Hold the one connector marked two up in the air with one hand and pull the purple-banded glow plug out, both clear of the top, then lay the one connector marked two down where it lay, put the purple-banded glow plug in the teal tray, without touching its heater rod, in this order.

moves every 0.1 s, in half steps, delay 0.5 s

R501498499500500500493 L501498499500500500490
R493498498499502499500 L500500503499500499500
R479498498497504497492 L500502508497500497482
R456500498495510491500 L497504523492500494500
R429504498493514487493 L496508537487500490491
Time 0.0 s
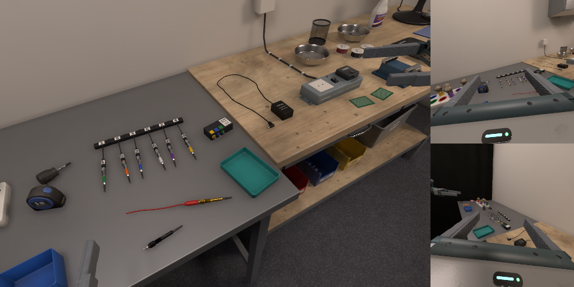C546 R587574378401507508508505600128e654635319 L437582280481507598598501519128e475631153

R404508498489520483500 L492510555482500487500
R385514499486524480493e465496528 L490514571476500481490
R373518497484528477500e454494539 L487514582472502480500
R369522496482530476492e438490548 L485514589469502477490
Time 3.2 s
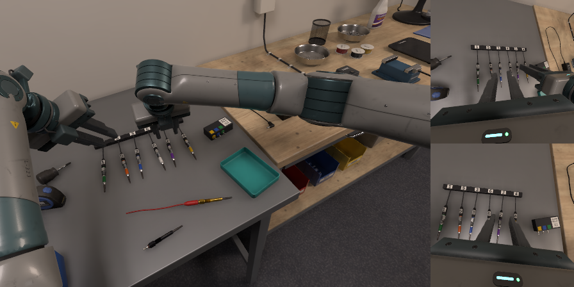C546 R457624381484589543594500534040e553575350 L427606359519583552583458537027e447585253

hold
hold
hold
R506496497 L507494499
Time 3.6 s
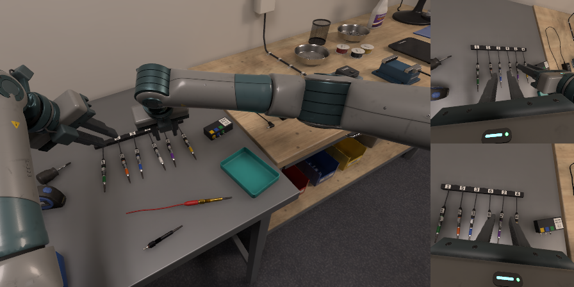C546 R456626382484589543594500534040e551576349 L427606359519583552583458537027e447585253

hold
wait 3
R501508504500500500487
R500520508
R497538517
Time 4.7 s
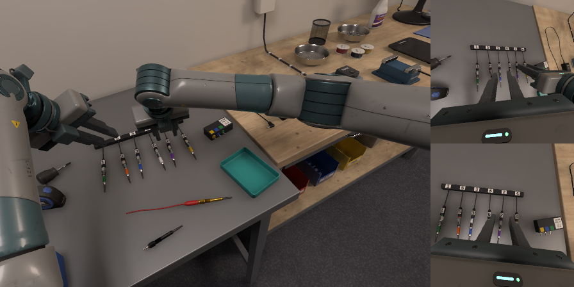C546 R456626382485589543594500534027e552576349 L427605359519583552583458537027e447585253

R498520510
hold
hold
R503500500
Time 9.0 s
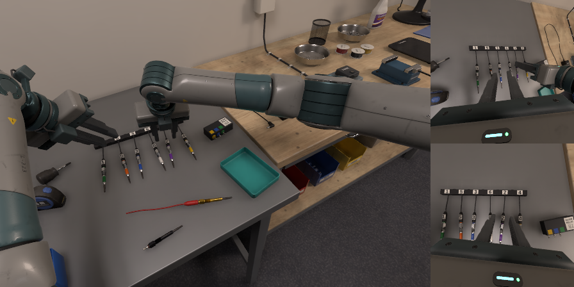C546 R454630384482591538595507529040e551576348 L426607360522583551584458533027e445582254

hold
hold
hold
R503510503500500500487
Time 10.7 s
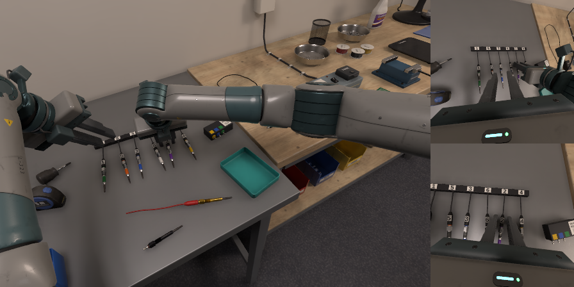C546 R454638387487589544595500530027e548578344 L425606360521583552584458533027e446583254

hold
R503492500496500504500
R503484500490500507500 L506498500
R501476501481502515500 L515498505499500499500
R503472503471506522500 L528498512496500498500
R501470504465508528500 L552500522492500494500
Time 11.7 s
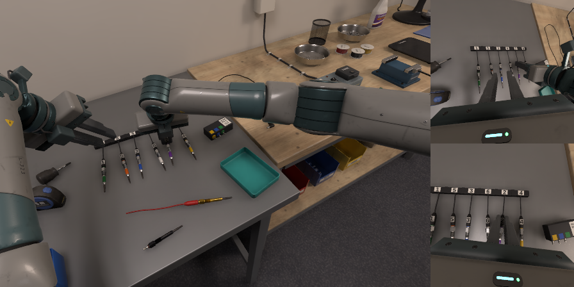C546 R453636387482591538595506530011e549578346 L426607360522583551584458533027e446583254

R498476516461508532500 L595528547483500488500
R497478514467506526500 L570530535487500490500
R498482510475504521500 L545526524490498493500
R498488504 L524518510
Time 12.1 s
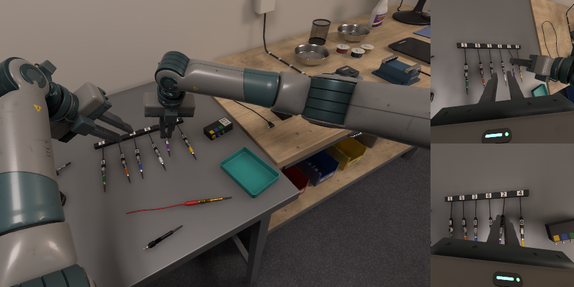C546 R453632388469593520594527522011e556578351 L437608366526585546582455536027e450581260

R500492500494502506500
L504500499
hold
hold
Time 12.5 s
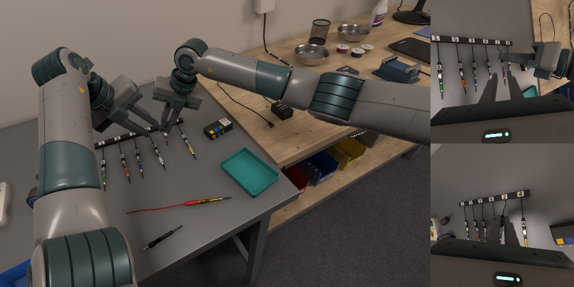C546 R452628391454589503588545510011e561579354 L451613374532587538579453540027e458577270

hold
hold
R502498496
R500498494
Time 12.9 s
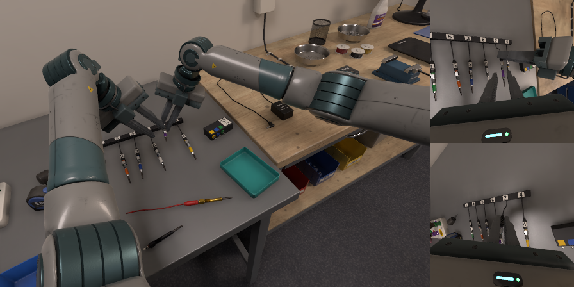C546 R452627392451587499587549507011e562580355 L453614375533587537578453542027e460576272

L499498496
hold
hold
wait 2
L507508502503502500500
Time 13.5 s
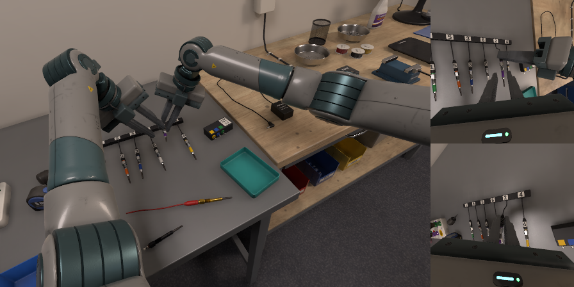C546 R452627392451587499587549507011e562580355 L453614375532587537578453542027e460576272

L511522506
L515534510
L518538513
L515532513
L513524507501502501500
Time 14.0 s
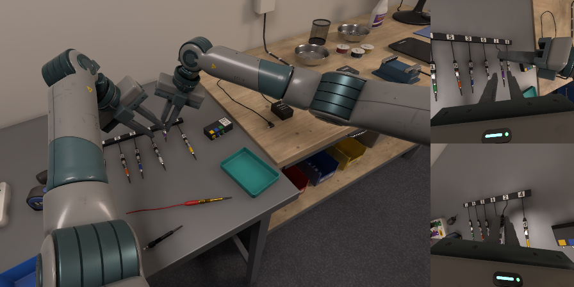C546 R452628391451587499587549507011e562580355 L453614375532587537578453542027e460576272

L507512502
L504504499
hold
L503498497500500500473
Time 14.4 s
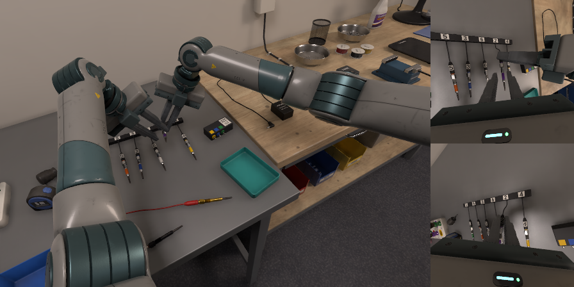C546 R452628391451587499587549507011e562580355 L455620377533587537578453541027e462578273

hold
hold
hold
hold
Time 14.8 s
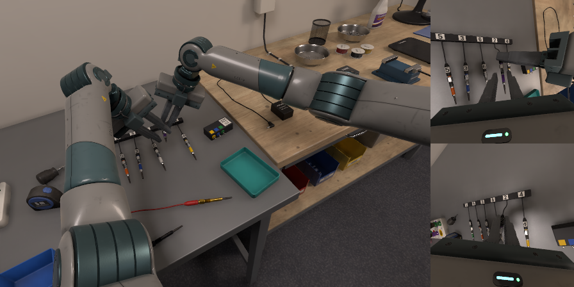C546 R452628391451587499587549507011e562580355 L456622378533587537579453540027e463578274

hold
R501498499 L503496494e508498506
R501498501 L503496492
R500500503 L503496489
R500500506 L506494486
L506492483
L508490479
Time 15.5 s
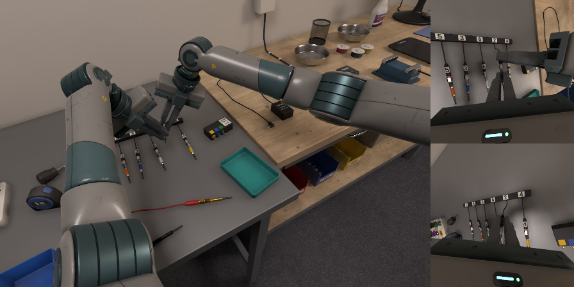C546 R452628391451587499587549507011e562580355 L456622378533587537579453540007e463578274

L509490478
L509490478
L508490479
L505492485
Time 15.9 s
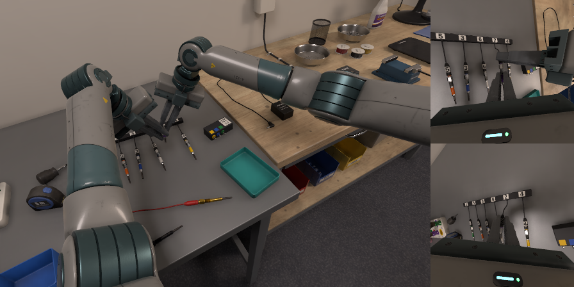C546 R452628391451587498587549508011e561579355 L456622378532587538579453540007e463580273

hold
hold
hold
hold
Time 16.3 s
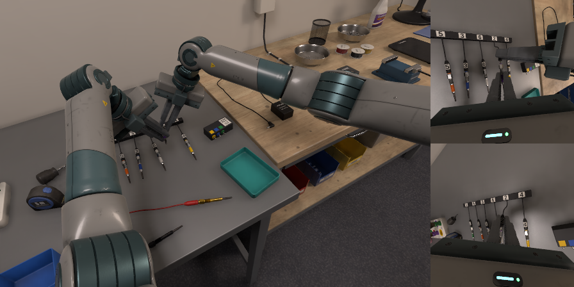C546 R452628392451587499587549507011e561579355 L457622376532587538579453540007e462583271

R504500496504498496500 L503494486
R504502493510496493500 L508490473
R506506486520494486500 L514484448500498503500
R507508482527492479500 L519480424501496507500
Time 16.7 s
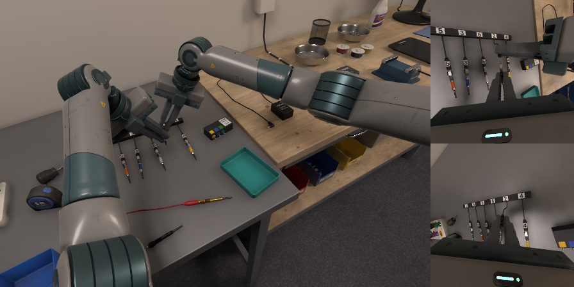C546 R452628392451587499587549507011e561579355 L457621374533587537579453540007e462583270

R509514480535492472500 L522480404503494511500e476572432
R509516480539490471500 L522484390503494514500e478576422
R509520483540490470500 L521490383502492517500e467562413
R510522485540490470500 L518498383501490518500e454544403
R507520487539490471500 L517504387501492518500e443522400
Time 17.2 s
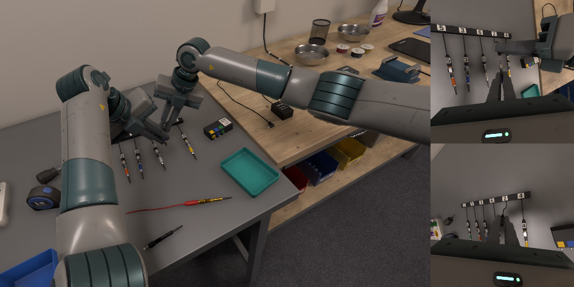C546 R452629392454589503588546511011e561579354 L458620371532587538579454540007e460587267

R507520490536490474500 L515510394500492517500e448514405
R504516493530492477500 L512512414498494513500e462512426
R504516496526494481500 L510510438500496508500
R503514497517496486500 L506506463
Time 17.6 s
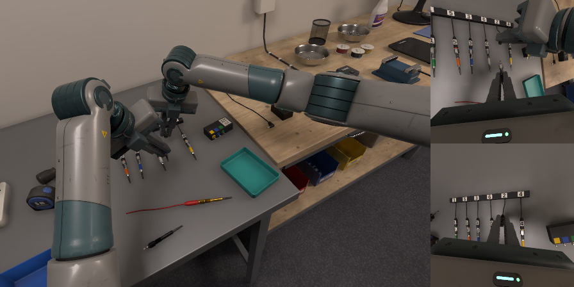C546 R453631389465592517593531522011e557578352 L461617357525588540581458542007e456599254

R503514497510498493516 L505502482
L504498493499500501500
hold
R504500499
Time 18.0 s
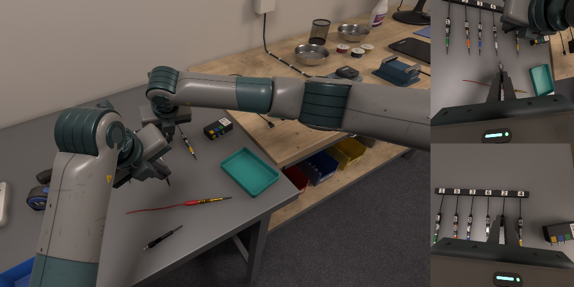C546 R454635387480591536594508532011e552577348 L463618338512590542582467546007e447603238

hold
L501498499
hold
hold
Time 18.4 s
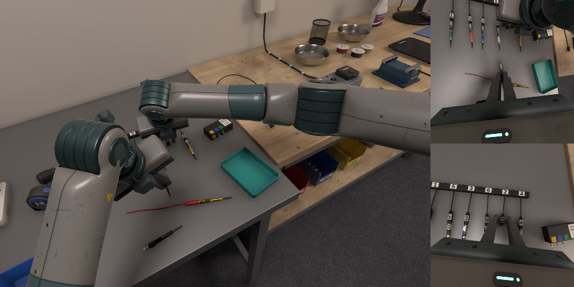C546 R454638387484589543594500534027e549578346 L463620334510590542582469547007e446604235

hold
L503498500
L504498502
hold
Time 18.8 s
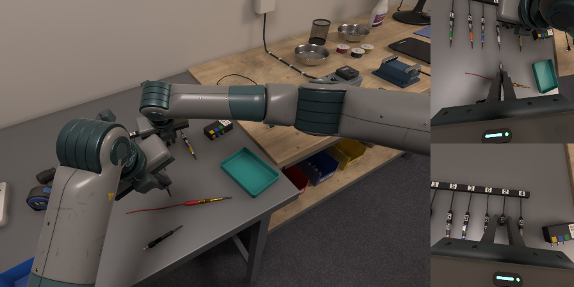C546 R454638387484589543594500534027e549578346 L464619334510590542583469547007e446604235

hold
L503498500
hold
hold
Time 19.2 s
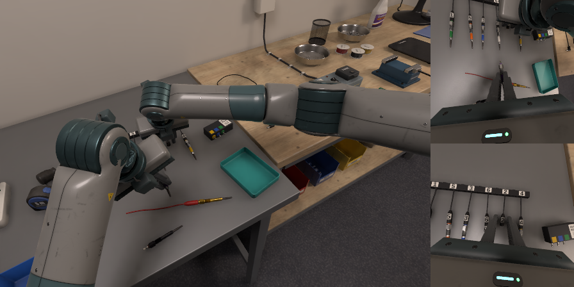C546 R454638387484589543594500534027e549578346 L463620334510590542583469547007e446604235

R504478499
R504454499 L504498502
R507414502500498500500 L515498505501498504500
R517386506500496500500e509456524 L532496511501498507500e501490516
R541378519500490500500 L562494521501496513500e505482531
R569386534500486500500 L588492532502494517500e509470550
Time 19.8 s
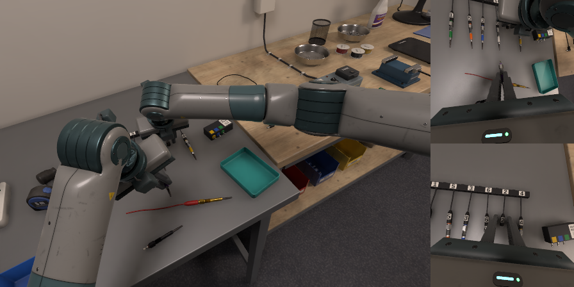C546 R454638387484589543594500534027e549578346 L464620334510590542583469547007e446604235

R598414550500482500500 L611494541504492521500e517462570
R617440562500480500500 L622494547504490524500e519446584
R629466568499480499500 L628498547505490526500e523430597
R633482569499480499500 L628500547504490527500e530414607
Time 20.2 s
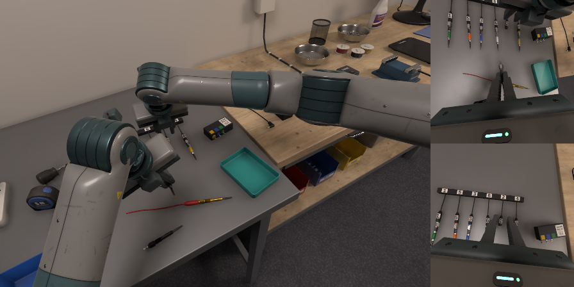C546 R455625388484589543593500536027e550573349 L466620335507590542583471548007e447604236

R633492569499480499500 L629506545504490527500e541402615
R629496565500482500500 L626510545504490524500e557396620
R611500555500484500500 L618520542504492524500e571404615
R584500541500488500500 L604528536502492523500e578420602
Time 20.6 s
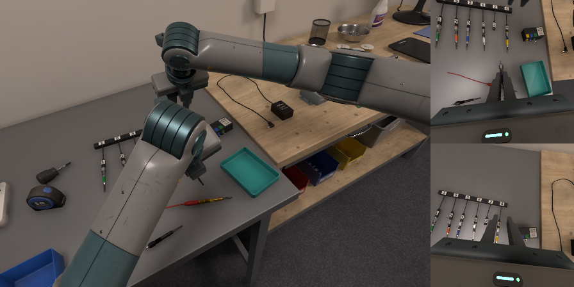C546 R470612396479589541590500545027e564570360 L483619342494590544583480552007e448598245

R550498524 L576532524504494518500e568440576
R525498509499496499500 L545532512504496513500e548466548
L520522503
hold
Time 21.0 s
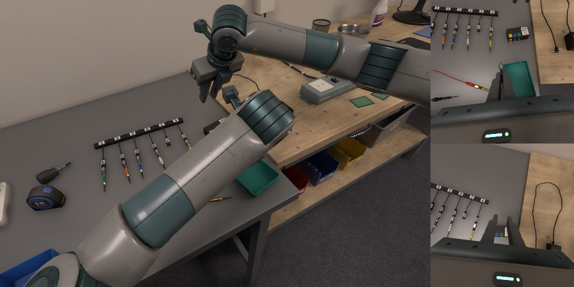C546 R490610407475589539584500554027e587571370 L504620350478587545582492556007e455583264

R500498497 L504502499500500500500
hold
hold
L500498497
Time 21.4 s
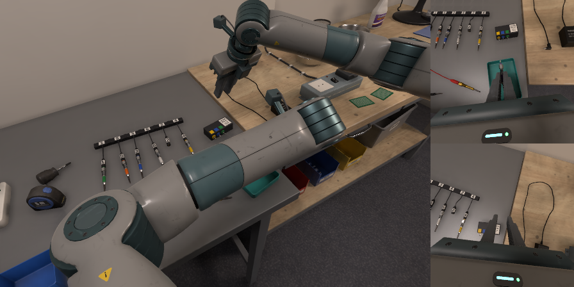C546 R499611412473589537582500558027e598571372 L516626354467583545581500559007e466572278

hold
hold
L497498494
R497496497 L496498493
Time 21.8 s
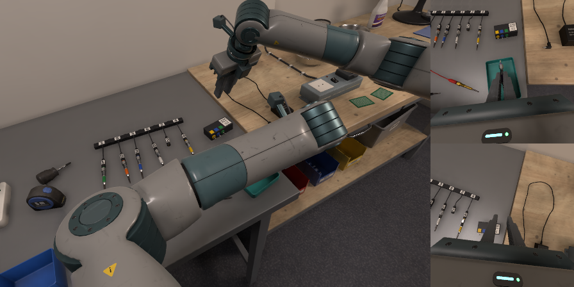C546 R499611412474589537582500558027e598571372 L516627355467583545581500559007e467572279

hold
R497496497
R499498496
hold
